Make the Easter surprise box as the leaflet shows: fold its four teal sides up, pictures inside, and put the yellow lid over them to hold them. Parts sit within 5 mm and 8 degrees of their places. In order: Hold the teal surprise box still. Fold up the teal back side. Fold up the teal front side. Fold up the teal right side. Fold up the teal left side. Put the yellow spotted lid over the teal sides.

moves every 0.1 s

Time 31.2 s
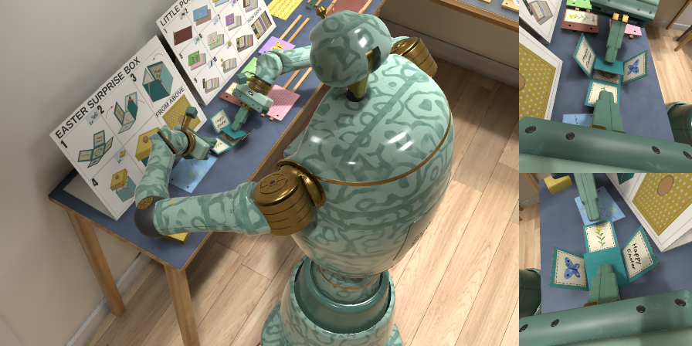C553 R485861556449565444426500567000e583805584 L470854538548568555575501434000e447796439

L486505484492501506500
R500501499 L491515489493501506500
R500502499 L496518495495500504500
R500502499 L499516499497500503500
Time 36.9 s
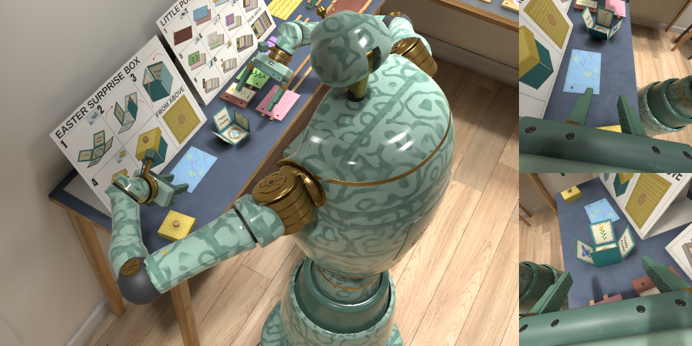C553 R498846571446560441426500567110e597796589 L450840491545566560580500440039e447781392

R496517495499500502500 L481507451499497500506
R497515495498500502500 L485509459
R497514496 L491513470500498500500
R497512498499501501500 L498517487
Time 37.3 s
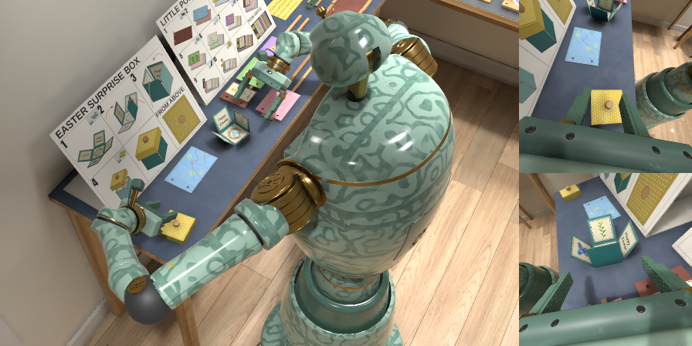C553 R497853569445557439426500567110e595800587 L444844473543566561582500443045e452777381

R497510497 L503519499e498504505
R499507498 L505516505
R500504499499500500500 L504510505
R500502499 L503506503
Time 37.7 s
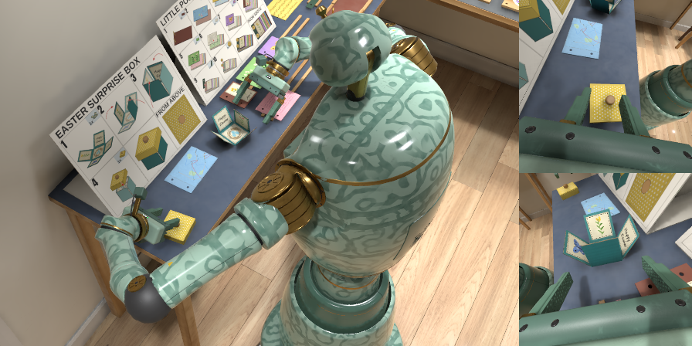C553 R496856568444556439427501568110e594802586 L445851474543566562582500443045e451779383

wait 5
R500499500
L500499500
hold
hold
hold
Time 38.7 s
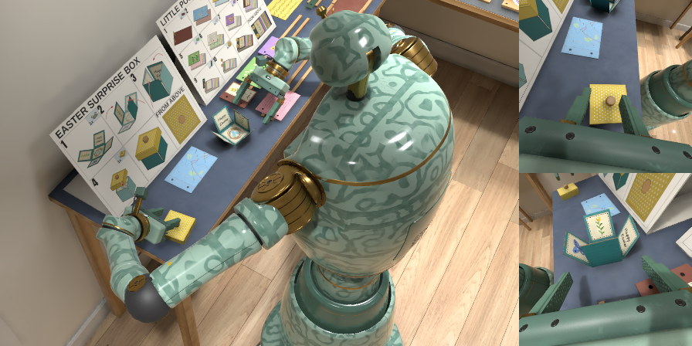C553 R496856568444556439427501568110e593802586 L445851474542566561582500443045e451780384

L503502497
L506504495499499500500
L507506495
L506508497500500500495
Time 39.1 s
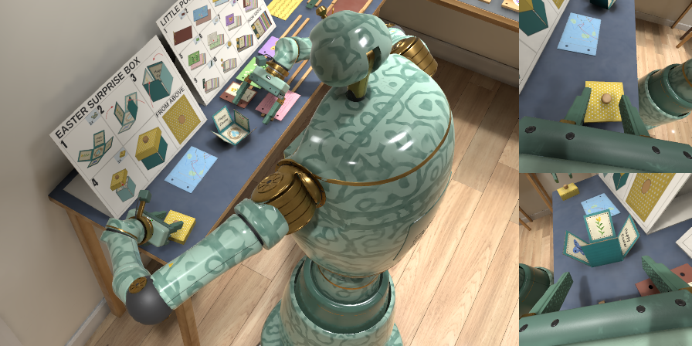C553 R496856568444556439427501568110e593802586 L447853473542567561583500444045e452779382

L506509500500500500500
L505510504500500500494
L505509506
L504507505500500500492
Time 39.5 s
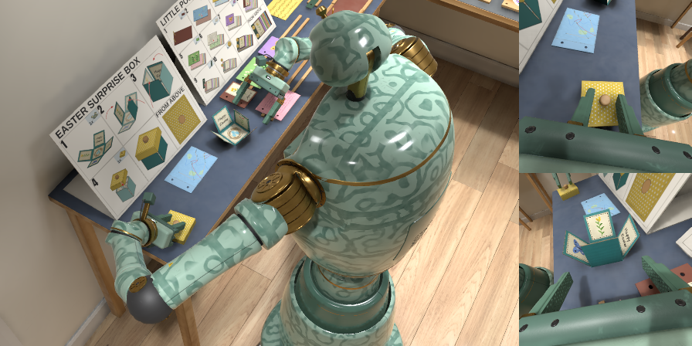C553 R496856568444556439427501568110e593802586 L449857475542567561583500444026e451782384

L503504503
L501502502
hold
hold
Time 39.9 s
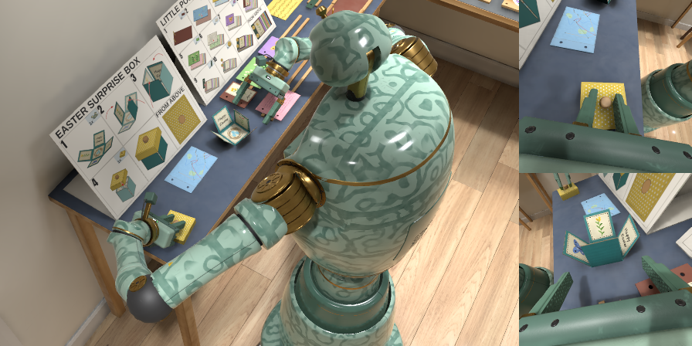C553 R496856568444556439427501568110e593802586 L450858475542567561583500444026e451783385

L501499499500500500474
hold
hold
L500500500
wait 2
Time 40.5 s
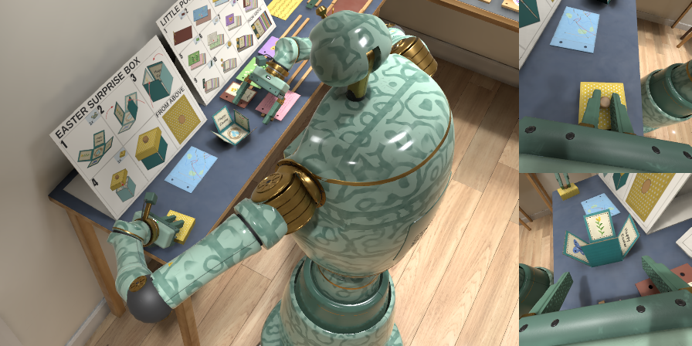C553 R496856568444556439427501568110e593802586 L450858475542567561583500444016e451783385

R496508495498500503500 L500495500
R492515491496500505500 L501489501
R489514487496500505500 L503480504
R488508486497501504500 L505475508501501500500
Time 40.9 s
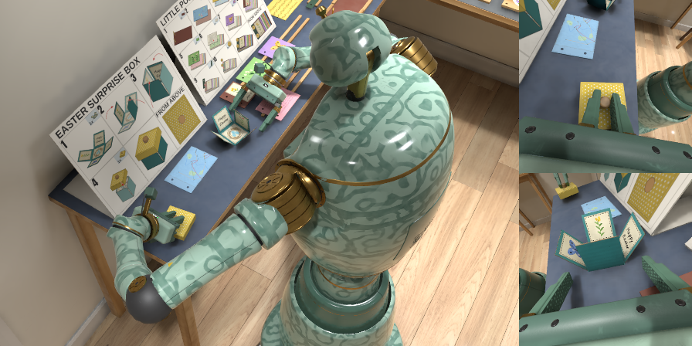C553 R493861565442551436426500568110e591807582 L450854476542567561583500444016e451781384

R486503484498502503500 L510475516501503500500
R486502485499503501500 L516479525502505499500
R488501487499503501500 L521485535503507498500
R492500491499502501493 L525490541504508498500
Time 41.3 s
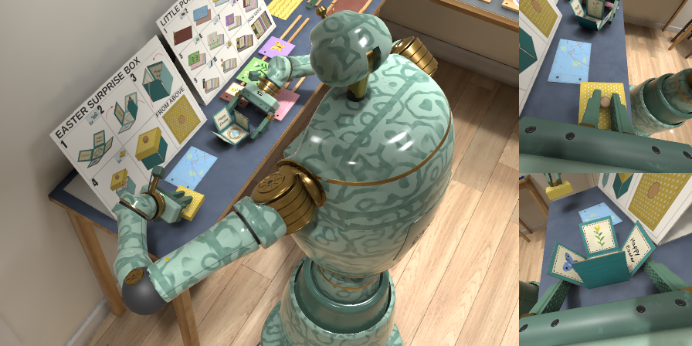C553 R487862558438547437429500570110e588810580 L457845488548564560578500437016e449781388

L527492544504508498500
R499500499500500500488 L527492545504508498500
L527492545503508498500e490512543
R500500500500499500490 L527493545503509498500e492510545
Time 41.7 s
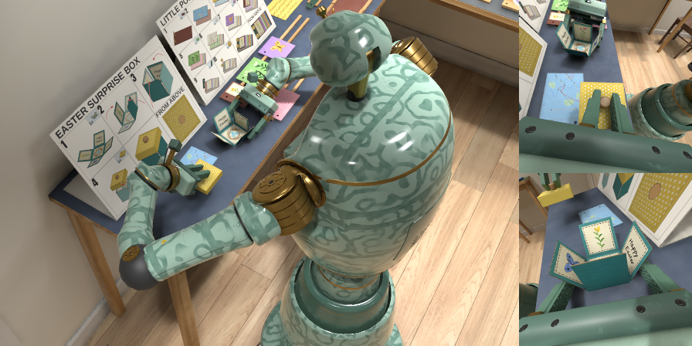C553 R487862558438547437429500570086e587811579 L468842507557560557570501428016e444788404

R500499500500499500490 L526492545504508498500
R500499500500499500495 L526492543504508498500
R501499499500499500500 L523493538504507498500
R501499500500499500492 L519495532503506498500
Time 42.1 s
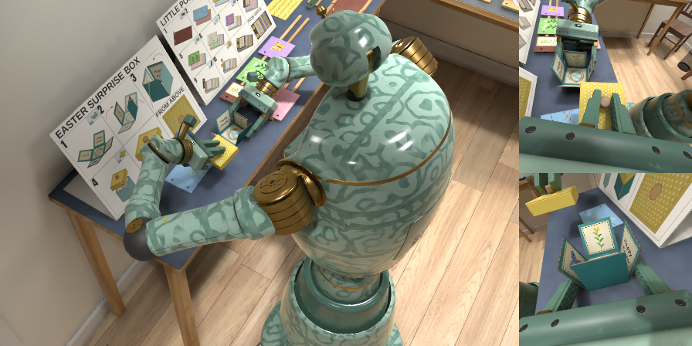C553 R487862558439547436428500569081e587811579 L478839523565555553562503421016e443792423

R501500500500499500500 L513496523502504499500
R500500500500499500492 L509497514501502500500
R500499499500499500500
hold
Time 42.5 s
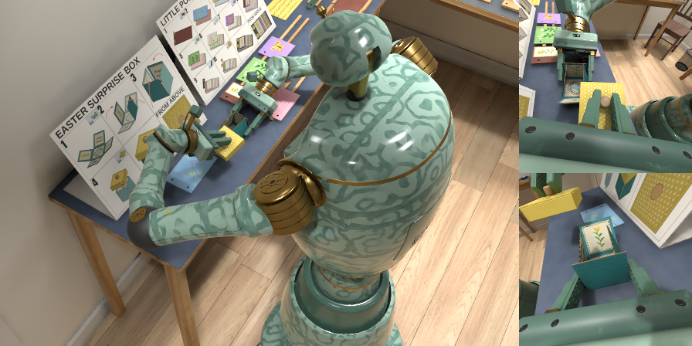C553 R487862558440547436427500568066e586811579 L482838530567554551559504419016e444793430

R500500499500499500500
hold
hold
hold
L499500505501500499500
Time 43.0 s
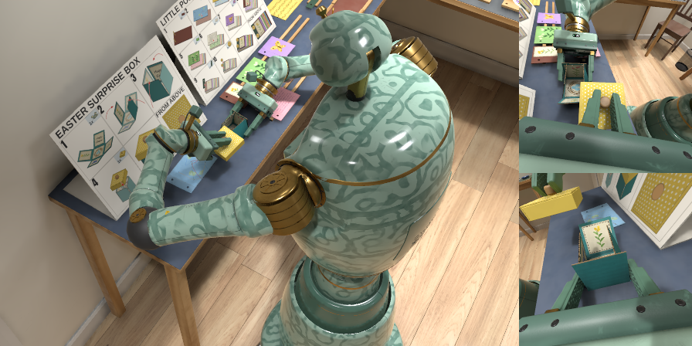C553 R487862558440547435426500568066e586811579 L481838530567554551559504419016e444793430

L498500511503499497500
L497500518505498495500
L495500522506497494500
L494502524507497494500
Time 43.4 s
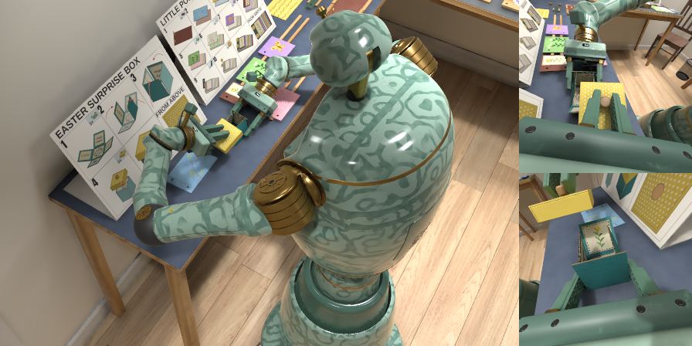C553 R487862558440547435426500568066e586811579 L480838536569546555561504421016e447797435

L494502523507497494500
L496503518507498494500
L497505513506499495500
L498509508504499497500
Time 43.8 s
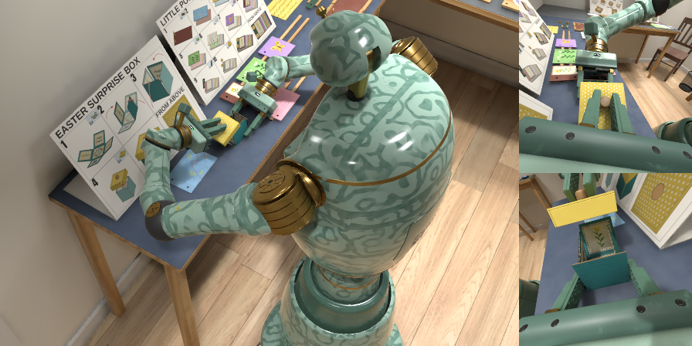C553 R487862558440547435426500568066e586811579 L478841544571534561563507423016e451803441

L499510506503499498500
L503506506
L506501508499500501500
L509498510496500504500
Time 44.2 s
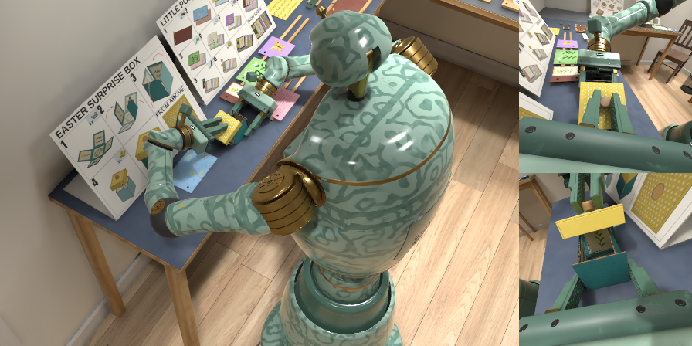C553 R487862558440547435426500568066e586811579 L479843547571534562563507423016e454805444

L510497512494500505500
L509498510494500505500
L507498508495500505500
L506499506496500504500
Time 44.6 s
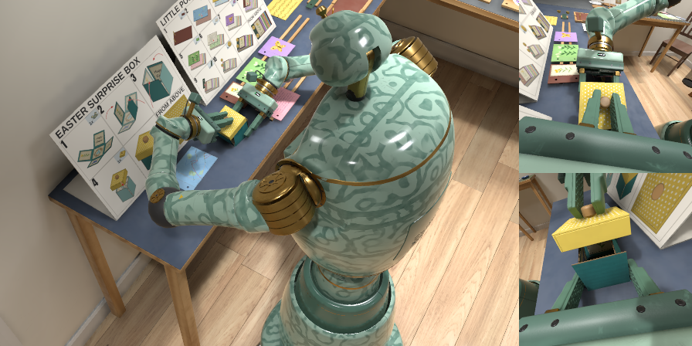C553 R487862558440547435426500568066e586811579 L483842552568543559563505422016e453801449

L506498506497500503500
L505499505497500502500
L505499505
L505500505497500502500
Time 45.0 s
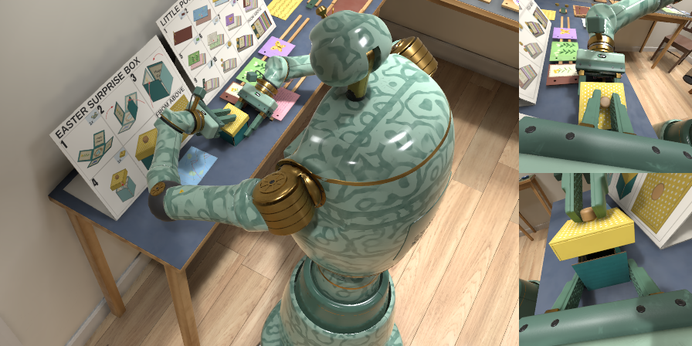C553 R487862558440547435426500568066e586811579 L485842554567547557563504422016e452799452

L505501506496500504500
L505502505494500506500
L504503504492500507500
L504504503490500508500
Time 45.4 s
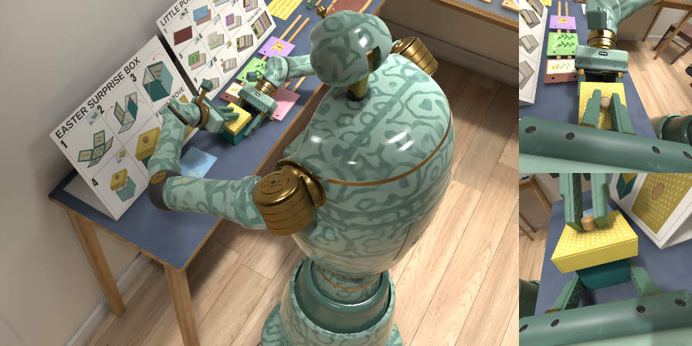C553 R487862558440547435426500568066e586811579 L486843556564556553563502422016e452795456

L503505503490500508500
L501505501493500506500
L500504500
L500503499499500501500
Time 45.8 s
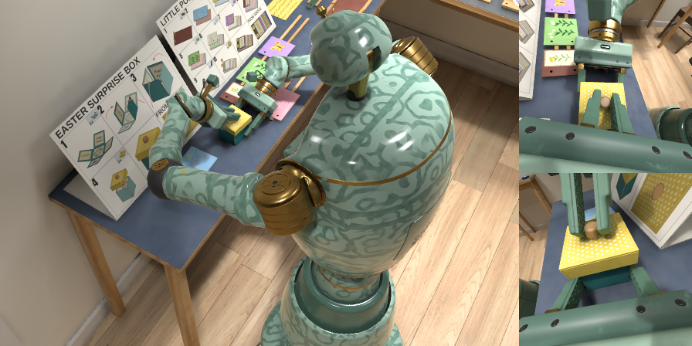C553 R487862558440547435426500568066e586811579 L487845557559566547562499422016e452791460

L500504499
L500504500
L500503500
L501502500
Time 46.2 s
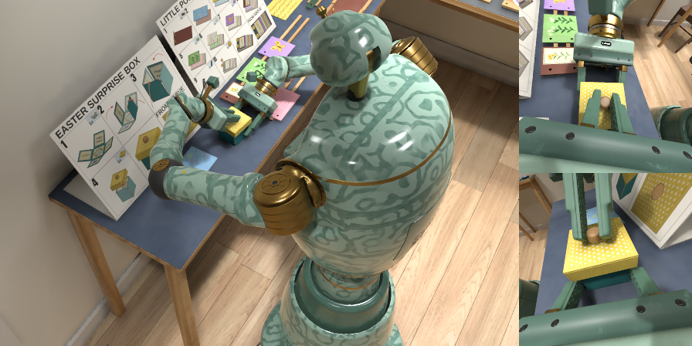C553 R487862558440547435426500568066e586811579 L487847557559566546562499422016e453791461

hold
hold
R500499500500499500511
R501499500500498500524
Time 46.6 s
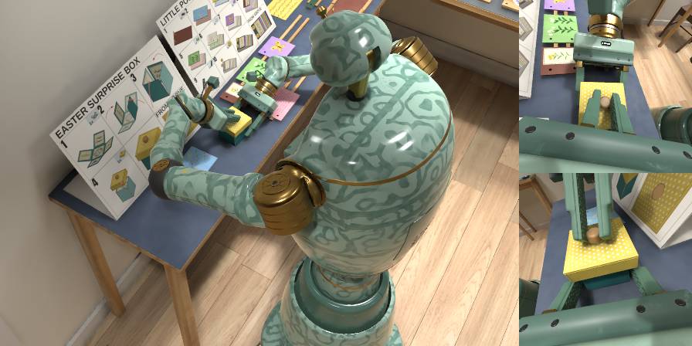C553 R487862558441547435426500567086e586811579 L487847557559566546562500422016e453791461

R501498501501497499500 L500501499
R501498502501497499505 L500501499500500500512
R503497504501498499500
R507497507501499499505 L500499499500500500517
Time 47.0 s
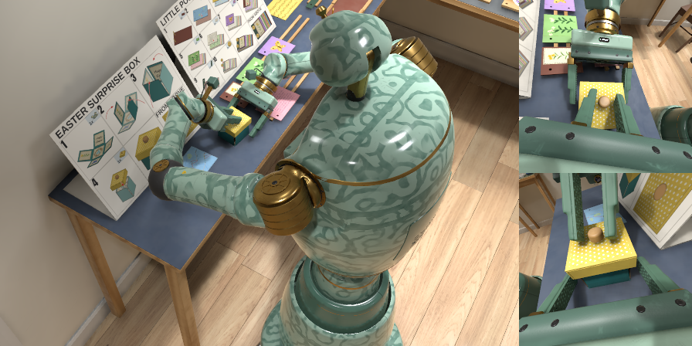C553 R488861559443548433424500565100e584809580 L487847557559566547562500422042e453791461

R511495512 L499498499
R514494516501500499500 L498496499500500500508
R515492517502500499500 L496491497
R515490516502500498500 L494486494500500500507
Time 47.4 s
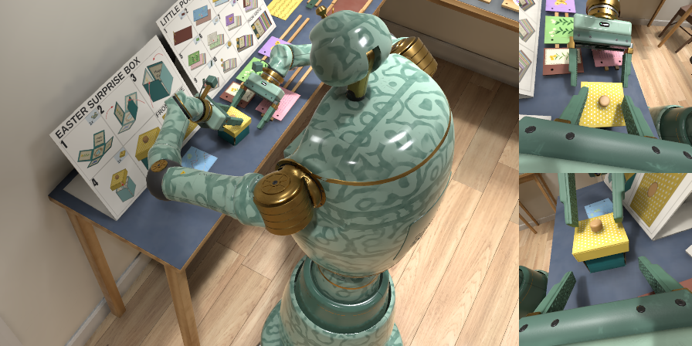C553 R493859565444551434424500565100e589806583 L486844556559566547562500422060e452791460

R514484516503500497500 L491481492
R514478516504500496500 L489477490
R514471515505499496500 L485473488
R513467513505499496500 L483471486
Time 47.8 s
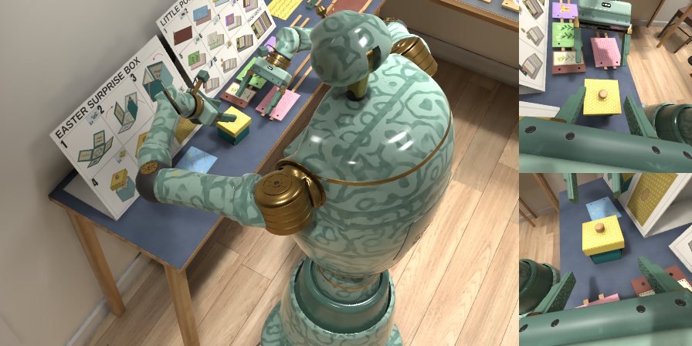C553 R498851571447556437424500565100e594799588 L481836552558566547563500422060e447785455

R510470511505500496500 L484474487
R507478507503500497500 L488481490
R504488504 L494490494
hold
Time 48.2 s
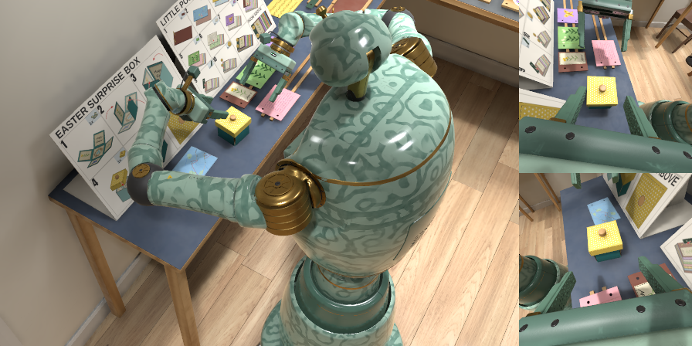C553 R501841575449562440424500565100e598792591 L476828548558566547563500422060e444781450

R500499500500500500500
hold
hold
hold
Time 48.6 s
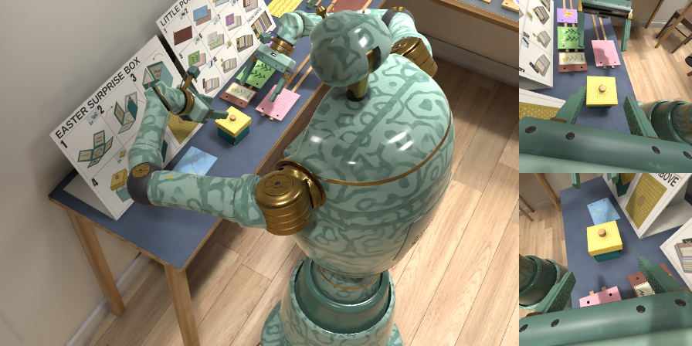C553 R501841575449562440424500565100e598792591 L476828548559566547562500422060e444781450

hold
hold
hold
hold
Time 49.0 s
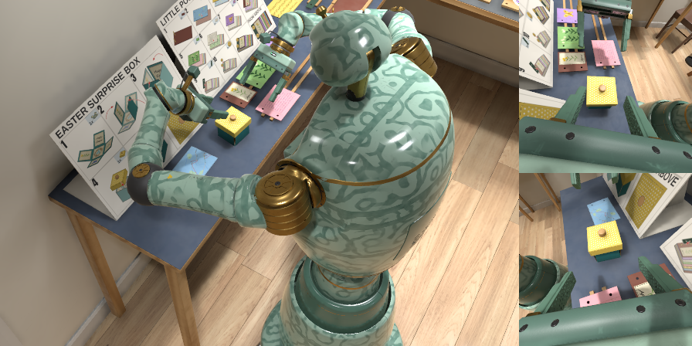C553 R501841575449562440424500565100e598792591 L476828548559566547562500422060e444781450

done
